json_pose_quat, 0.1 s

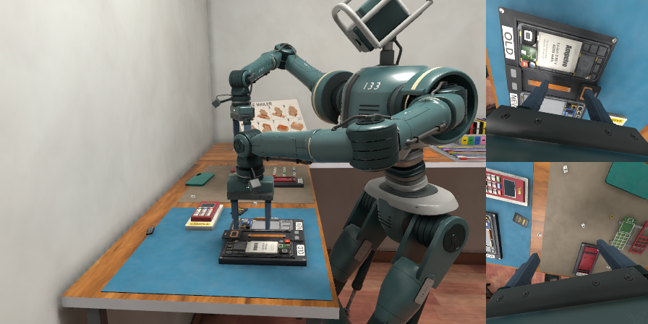R 362 -324 199, 1 0 -100, 0 -100 0, 110. L 472 75 59, -2 -6 -100, 90 -43 1, 68. Base. Camera 756 898 429, -30 -92 -23, -95 32 -4
{"right": {"position": [0.362, -0.324, 0.199], "rotation": [0.002, -1.000, 0.001, -0.004], "gripper": 0.110}, "left": {"position": [0.472, 0.075, 0.059], "rotation": [0.018, 0.846, 0.532, -0.024], "gripper": 0.068}, "base": [0.000, 0.000, 0.000]}

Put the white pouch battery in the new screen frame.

{"left": {"position": [0.468, 0.109, 0.055], "rotation": [0.005, 0.845, 0.534, -0.005], "gripper": 0.079}}
